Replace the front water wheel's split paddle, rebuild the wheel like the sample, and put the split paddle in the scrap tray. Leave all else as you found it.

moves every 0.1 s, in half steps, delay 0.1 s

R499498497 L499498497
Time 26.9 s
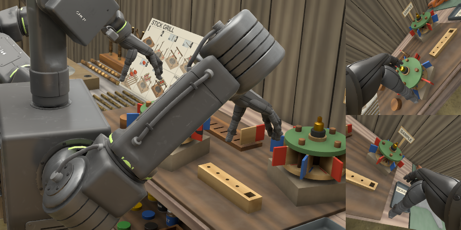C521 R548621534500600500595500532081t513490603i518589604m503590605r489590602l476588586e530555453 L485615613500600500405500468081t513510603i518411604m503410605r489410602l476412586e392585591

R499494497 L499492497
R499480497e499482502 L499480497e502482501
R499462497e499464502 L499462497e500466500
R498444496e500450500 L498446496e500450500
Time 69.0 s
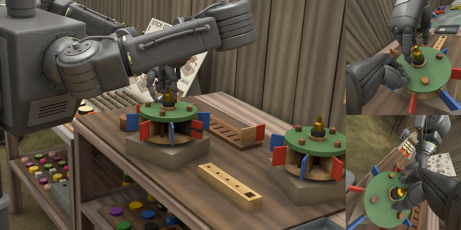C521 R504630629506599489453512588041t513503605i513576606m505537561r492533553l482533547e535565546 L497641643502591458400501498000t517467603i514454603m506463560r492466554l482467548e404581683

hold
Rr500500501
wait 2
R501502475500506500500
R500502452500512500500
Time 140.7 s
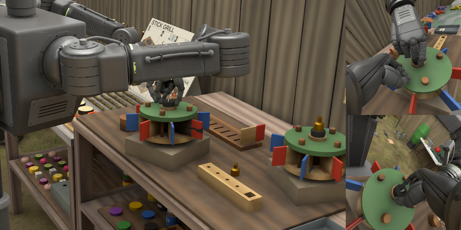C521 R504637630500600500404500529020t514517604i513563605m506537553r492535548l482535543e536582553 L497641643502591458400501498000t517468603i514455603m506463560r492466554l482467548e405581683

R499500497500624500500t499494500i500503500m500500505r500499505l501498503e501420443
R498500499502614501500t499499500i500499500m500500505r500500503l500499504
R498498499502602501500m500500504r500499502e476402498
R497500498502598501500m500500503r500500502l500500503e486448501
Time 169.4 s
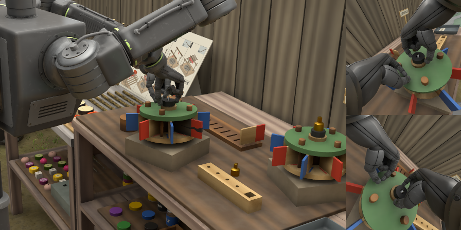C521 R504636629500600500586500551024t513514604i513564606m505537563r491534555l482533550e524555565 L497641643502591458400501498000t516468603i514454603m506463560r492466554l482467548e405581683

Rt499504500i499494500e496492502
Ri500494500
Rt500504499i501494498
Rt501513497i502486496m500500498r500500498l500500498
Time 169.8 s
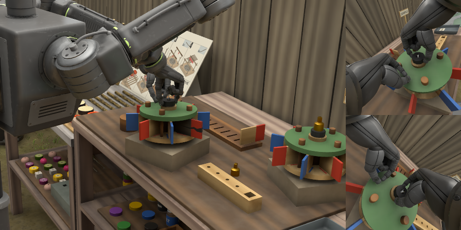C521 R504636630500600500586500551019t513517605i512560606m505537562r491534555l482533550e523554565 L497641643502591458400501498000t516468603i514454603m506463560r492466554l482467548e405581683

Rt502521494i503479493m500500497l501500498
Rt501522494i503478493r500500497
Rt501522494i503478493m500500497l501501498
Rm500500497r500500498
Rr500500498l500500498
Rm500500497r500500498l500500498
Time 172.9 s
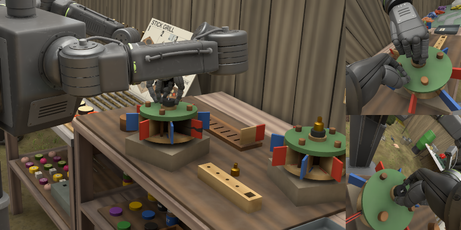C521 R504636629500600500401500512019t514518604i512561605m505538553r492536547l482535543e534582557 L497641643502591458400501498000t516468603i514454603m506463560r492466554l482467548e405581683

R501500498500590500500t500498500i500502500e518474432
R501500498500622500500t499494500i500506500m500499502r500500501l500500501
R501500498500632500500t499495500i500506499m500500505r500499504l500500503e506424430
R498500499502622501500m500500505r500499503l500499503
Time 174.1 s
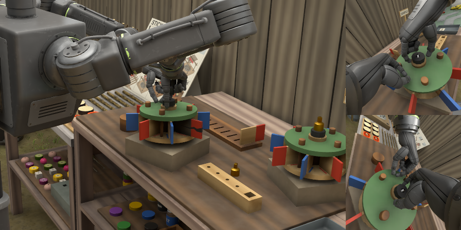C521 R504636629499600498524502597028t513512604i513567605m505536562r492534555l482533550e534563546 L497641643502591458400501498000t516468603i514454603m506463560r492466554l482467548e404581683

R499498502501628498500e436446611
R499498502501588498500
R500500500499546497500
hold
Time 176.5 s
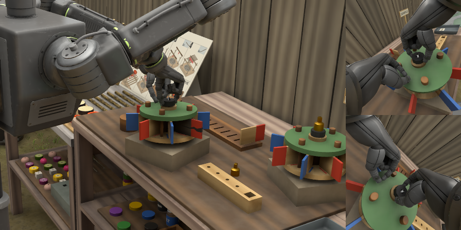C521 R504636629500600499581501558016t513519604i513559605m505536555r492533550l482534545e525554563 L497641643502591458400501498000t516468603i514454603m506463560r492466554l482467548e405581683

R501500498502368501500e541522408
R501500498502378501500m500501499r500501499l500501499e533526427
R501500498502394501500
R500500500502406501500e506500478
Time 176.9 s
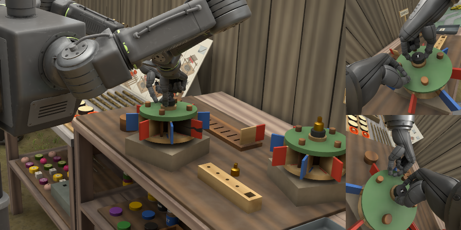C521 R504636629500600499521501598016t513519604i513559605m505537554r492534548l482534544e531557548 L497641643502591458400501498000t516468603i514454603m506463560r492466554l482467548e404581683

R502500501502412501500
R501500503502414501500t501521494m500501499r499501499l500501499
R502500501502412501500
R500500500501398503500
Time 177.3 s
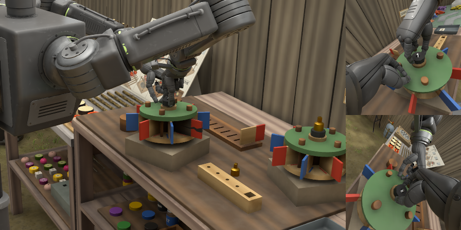C521 R504636629501600499467501594017t514520604i513559605m505538553r492534548l482535543e533560545 L497641643502591458400501498000t516468603i514454603m506463560r492466554l482467548e405581683

R500500500500382504500
R500500500500368504500e499584562
R500500500500366504500
R498500499501398503500
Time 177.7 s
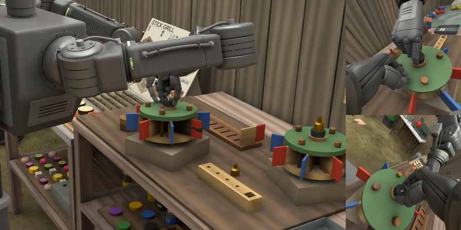C521 R504636629501600499416501555017t514520604i513560605m505538552r491535547l482535542e537577548 L497641643502591458400501498000t516468603i514454603m506463560r492466554l482467548e405581683

R498500499501442503500
hold
hold
hold
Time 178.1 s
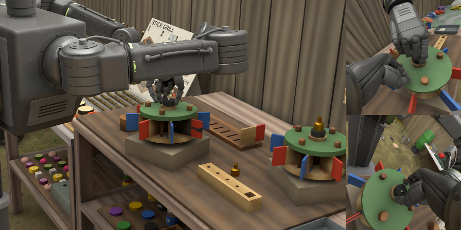C521 R504636629500600500401500512017t514520604i513560605m505538552r491535547l482535542e535582557 L497641643502591458400501498000t516468603i514454603m506463560r492466554l482467548e405581683

R501498498t499518495i502479494r500501500
Rt500508498i501491498
Rt500499500i501500500r500499500
R500498500500508500500i501501500r500499500
R500498500498546499500t500498500i500501500e509484468
R500500500498590499500t500498500i500502500
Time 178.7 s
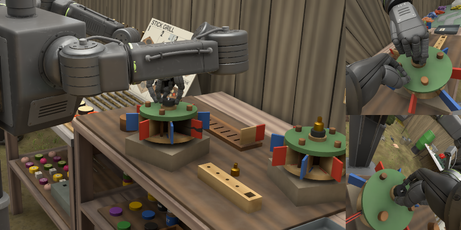C521 R504636629500600500401500513020t514518605i513562606m505538552r491535547l482535542e535582557 L497641643502591458400501498000t516468603i514454603m506463560r492466554l482467548e405581683

R501500498500622500500t500495500i500504500e515448421
R501500498502632501500t500494500i500507500m500499504r500499503l500499501
R499498497502618501500t499496500m500498506l500498504
R498498499502600501500i499502500m500500506r500499506l501497504e476398489
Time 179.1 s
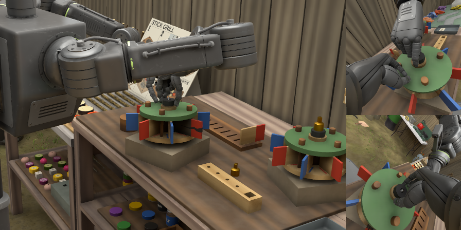C521 R504636629501600499427502568026t514514605i513566606m505538553r492534547l482535543e537574546 L497641643502591458400501498000t516468603i514454603m506463560r492466554l482467548e404581683

R498498499502586501500i499499500m500500505l501499505
R498500499502584501500m500500504e467418518
R497500498500584500500m500499503r500500502e491480508
R498500499502588501500r500500502l500500502
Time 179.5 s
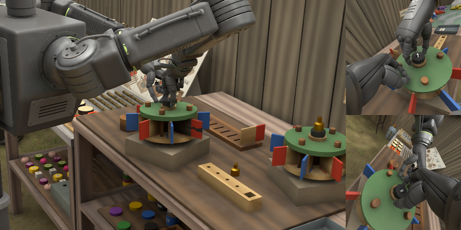C521 R504636629500600499475501597028t513512605i512568606m505537560r492533553l482533548e532556545 L497641643502591458400501498000t516468603i514454603m506463560r492466554l482467548e405581683

R502498504503600499500m500500501
R502498504503616499500e494518550
R501498503503630499500e477502579
R499498502501636498500e452474604
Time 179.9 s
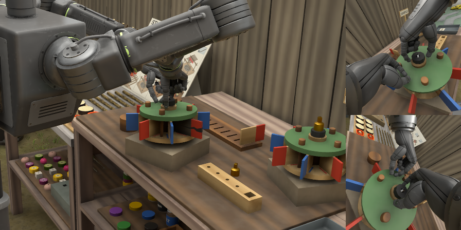C521 R504636629500600499531501595028t513512605i512567606m505537562r492533555l482533550e532560548 L497641643502591458400501498000t516468603i514454603m506463560r492466554l482467548e404581683

R500498500501614498500e441462598
R500498500499570497500
hold
hold
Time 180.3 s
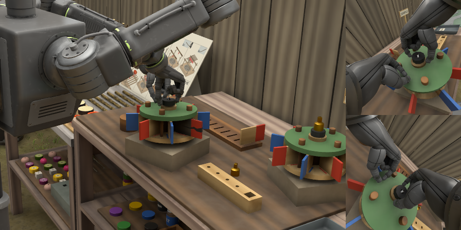C521 R504636629500600500584500555028t513512605i512567606m505537562r492533555l482533550e525555563 L497641643502591458400501498000t516468603i514454603m506463560r492466554l482467548e405581683

hold
R500502500500500500500
hold
hold
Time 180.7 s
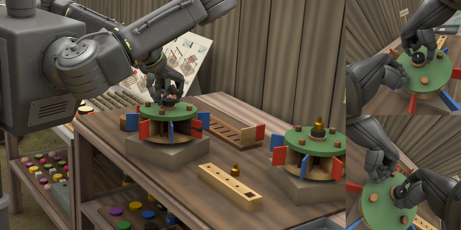C521 R504636629500600500586500552028t513512605i512567606m505537562r492533555l482533550e524555564 L497641643502591458400501498000t516468603i514454603m506463560r492466554l482467548e405581683

Rt500505500i501494500e496494502
hold
Ri500494500e491486504
Rt500504500i500494500
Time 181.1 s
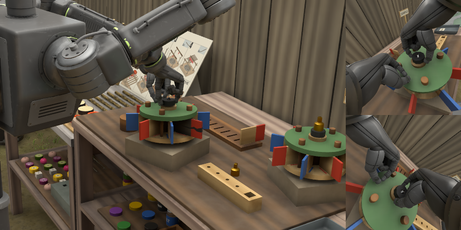C521 R504636630500600500586500552022t513515605i513562606m505537562r492533555l482533550e524554565 L497641643502591458400501498000t516468603i514454603m506463560r492466554l482467548e405581683

Rt500504500i500494500
Rt499500500i500497500
Rt500508498i501490497m500500499l500500499
Rt501517496i502482494m500500497r500500498l500500498
Rt502523494i503477492l501500498
Rt502522494m500500497r500500497l501501498
Rt502523493i504477492m500500497l501501498
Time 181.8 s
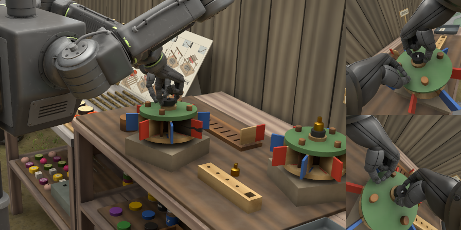C521 R504636630500600500586500552017t513518604i512558605m505537560r492533553l482533548e523553565 L497641643502591458400501498000t516468603i514454603m506463560r492466554l482467548e405581683

Rr500500498
Rm500500497r500500498l500500498
hold
R500498500500476500500t502522494m500500498r500500498l500500498
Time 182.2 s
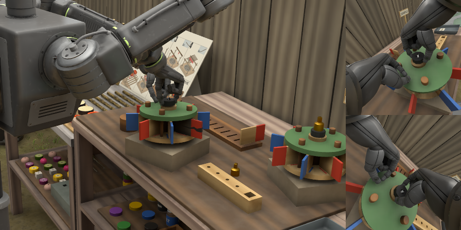C521 R504636629500600500586500552017t513518604i514558605m506537556r492533551l482534546e523553565 L497641643502591458400501498000t516468603i514454603m506463560r492466554l482467548e405581683

R500498500500432500500m500500498r500500498e527502449
R501500498500392500500
R501500498502370501500m500501498r500501498l500501498e550522402
R501500498502372501500e542530411
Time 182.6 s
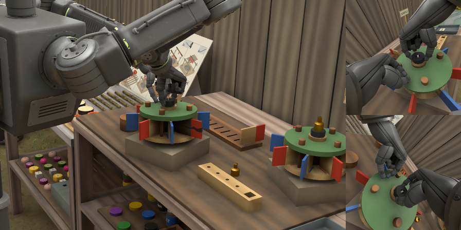C521 R504636629500600499549501587017t513518604i514558605m506537554r492533549l482534544e528554554 L497641643502591458400501498000t516468603i514454603m506463560r492466554l482467548e405581683

R501500498502386501500
R501500498502402501500
R501500498502412501500t503522494r500501500e503500488
R502500501502416501500
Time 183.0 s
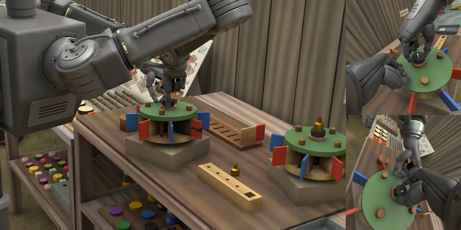C521 R504636629500600499494501600017t513519604i514559606m506538553r492534548l482535543e531555547 L497641643502591458400501498000t516468603i514454603m506463560r492466554l482467548e404581683

R502500501502418501500
R502500501501414503500
R501500498499398502500t500522494r499501499
R501500498499378502500e512600539
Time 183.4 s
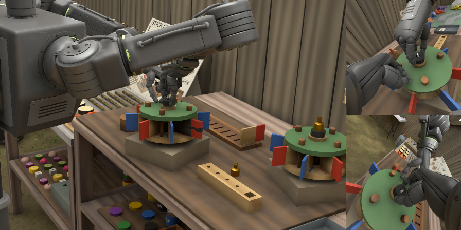C521 R504636630501600499447501585017t516519604i514558606m506538553r492535548l482535543e535565544 L497641643502591458400501498000t516468603i514454603m506463560r492466554l482467548e405581683

R501500498501366503500
R500500500502368504500e482554587
R498500499501406503500
hold
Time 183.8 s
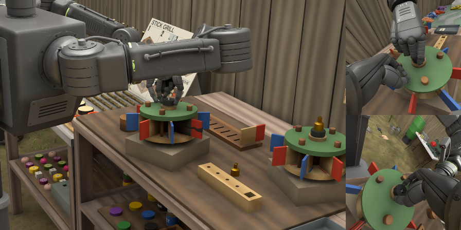C521 R504636630500600500403500525017t516519604i514559606m506538553r491536547l482535543e536580552 L497641643502591458400501498000t516468603i514454603m506463560r492466554l482467548e405581683

R501500498500484500500
R501500498500496500500
hold
hold
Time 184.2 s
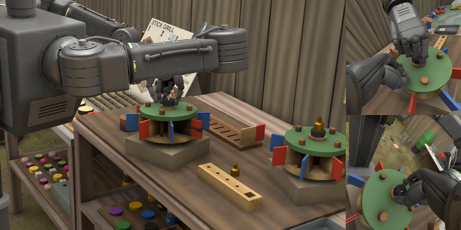C521 R504636630499600500401499512017t515519605i514559606m506538553r491536547l482535543e534581557 L497641643502591458400501498000t516468603i514454603m506463560r492466554l482467548e405581683

R501498498t499516496i501482495
Rt500505499i500494499
Rt500499500i500501500
R500498500500508500500t500499500i501501500
R500498500500546500500t500498500i501501500
R501500498498590499500t500498500i500501500e517472434
R501500498500622500500t500495500i500505500m500500501r500499501l500500501
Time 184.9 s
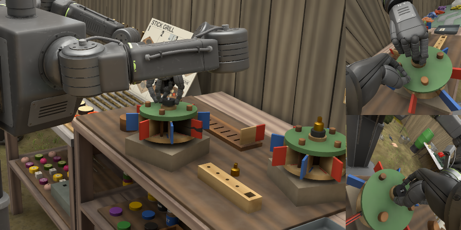C521 R504636630500600500402500519020t515517605i514562606m506538553r491536547l482535543e535581556 L497641643502591458400501498000t516468603i514454603m506463560r492466554l482467548e405581683

R501500498501632498500t499494500i499507500m500499505r500498503l501498502e504422433
R500498500502616501500t498496500i498506499m500498506r500499505l500499503
R497498501502596501500i499502499m500499506l501498504e472388493
R497498501502580501500i499499500m500500505r500500502l500499505
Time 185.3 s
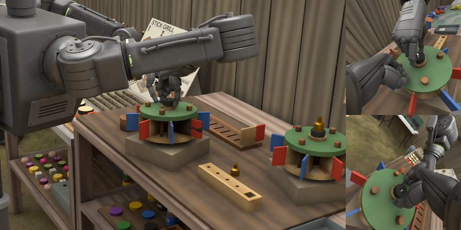C521 R504636630501600499440501580029t514511605i513568606m506536557r491534550l482533545e536570544 L497641643502591458400501498000t516468603i514454603m506463560r492466554l482467548e404581683

R499498497502576501500i500498500r500500502e444382533
R498500496499574502500e467438520
R498500496501572503500r500500502e502504501
R500500500502574501500r500500502
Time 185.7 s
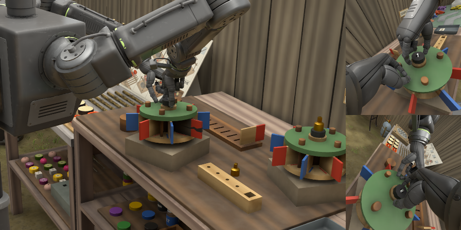C521 R504636629500600499482501598028t513511605i513567605m506536562r491534553l482532549e529551548 L497641643502591458400501498000t516468603i514454603m506463560r492466554l482467548e405581683

R503498502503586499500
R502498504501606498500
R501498503501624498500r500500501e479508576
R499500502501636498500e456486601
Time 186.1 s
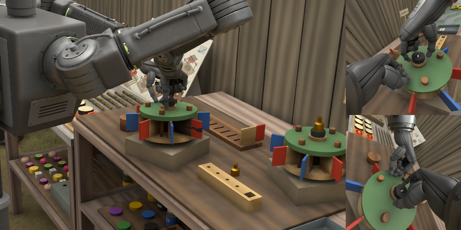C521 R504636629499600499532501595028t513511605i513567605m506536562r491534555l482532550e531557549 L497641643502591458400501498000t516468603i514454603m506463560r492466554l482467548e405581683

R500500500501614498500e446474594
R500500500501570498500
hold
R501500498
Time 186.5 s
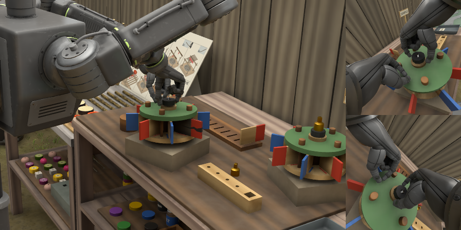C521 R504636630500600500584500555028t513511605i513567605m506536562r491534555l482532550e524554564 L497641643502591458400501498000t516468603i514454603m506463560r492466554l482467548e405581683

hold
hold
Rt500505500i500495500
hold
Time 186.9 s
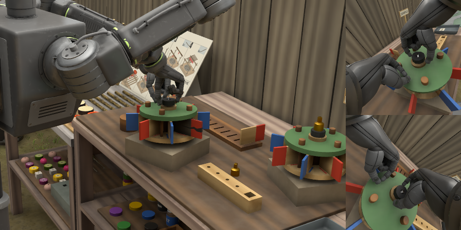C521 R504636630500600500586500552028t513511605i513567605m506536562r491534555l482532550e523554564 L497641643502591458400501498000t516468603i514454603m506463560r492466554l482467548e405581683

Rt500505500i500495500
Rt500505500i500495500
Ri500495500
Rt499500500i500495500
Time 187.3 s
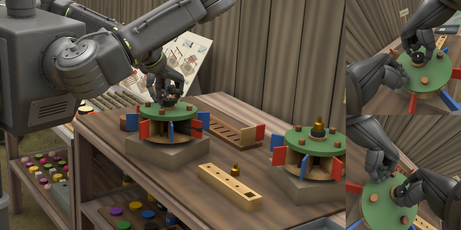C521 R504636630500600500585500552020t513516605i513560605m506536562r491534555l482532550e523554564 L497641643502591458400501498000t516468603i514454603m506463560r492466554l482467548e405581683

R501500498t500505499i501495499
Rt501515497i502487497m500500498r500500498l501501499
Rt502523493i503480493m500500497l501501498
Rt502523493i503479493r500500497
Rt502524493i503477492m500500497l501500498
Rt502523493r500500498l500500498
Rm500500497r500500498
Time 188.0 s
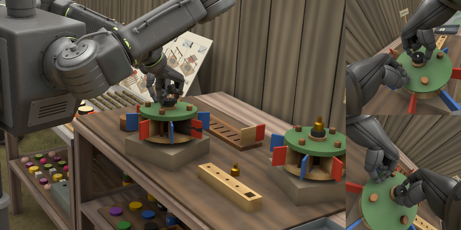C521 R504636629500600500585500552017t513518604i515558605m506537557r491534552l482533546e523554564 L497641643502591458400501498000t516468603i514454603m506463560r492466554l482467548e405581683

Rr500500498l500500498
R500500500500476500500
R500500500500432500500m500500498r500500498l500501498e524500449
R500500500500392500500
R501500498499370502500
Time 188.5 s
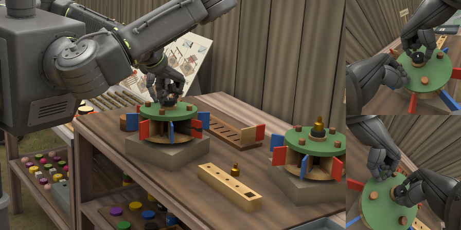C521 R504636629500600500578500563017t513518604i515558605m506537555r492534550l482534545e525554561 L497641643502591458400501498000t516468603i514454603m506463560r492466554l482467548e405581683

R501500498499370502500t503523493m500501498r500501498l500501499e544532412
R501500498502382501500e532528433
R501500498502396501500
R501500498502404501500e511516476
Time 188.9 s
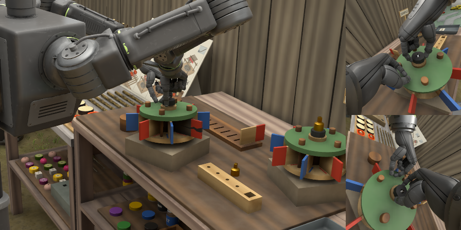C521 R504636629500600498513502599017t514519604i515559605m506537553r492535548l482535543e532557547 L497641643502591458400501498000t516468603i514454603m506463560r492466554l482467548e405581683

R502500501502410501500
R502500501501412503500
R500500500501402503500
R498500499501386503500i501477492r500501499
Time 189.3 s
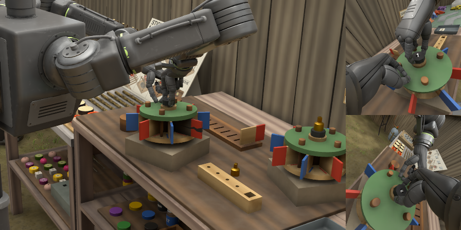C521 R504636629501600499459501591017t516519604i515559606m506538553r492535547l482535543e535564544 L497641643502591458400501498000t516468603i514454603m506463560r492466554l482467548e405581683

R499500497501370503500e503588555
R499500497500362504500
R498498499500384504500t498521494
R498498499500428504500
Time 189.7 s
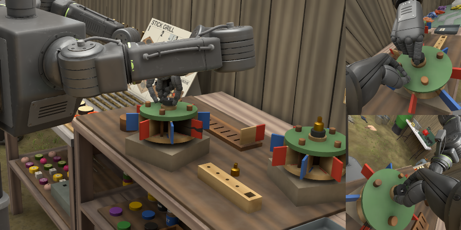C521 R504636629501600500409501542016t517520604i512560605m506538553r492536547l481535543e536579550 L497641643502591458400501498000t516468603i514454603m506463560r492466554l482467548e405581683

R498498499499470502500
Rt496520494i504476492
hold
R501500498
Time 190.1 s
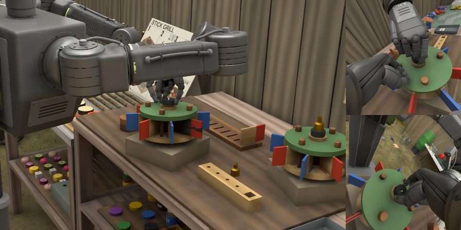C521 R504636629500600500401500512017t516520604i512559605m506538553r492536547l481535543e535582557 L497641643502591458400501498000t516468603i514454603m506463560r492466554l482467548e405581683

Rt499511498i502487497
R500498500t501500500i500499500
Rt501499500i500501500
Rt501499500i500501500
R501498498500524500500t500498500i500502500e506488482
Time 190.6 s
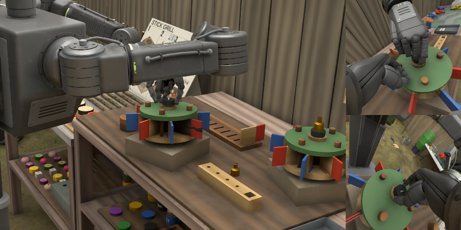C521 R504636629500600500401500512020t516518605i512561606m506538553r492536547l481535543e535582557 L497641643502591458400501498000t516468603i514454603m506463560r492466554l482467548e404581683

R501500498500568500500t500498500i500502500
R501500498500610500500t498494500i500506500m500499504r500500502l500499502e518460425
R501500498500632500500i501505500m500499506r500499503
R501498498500628500500t497496500i501503500m500499506r500498506l501498505e498416443
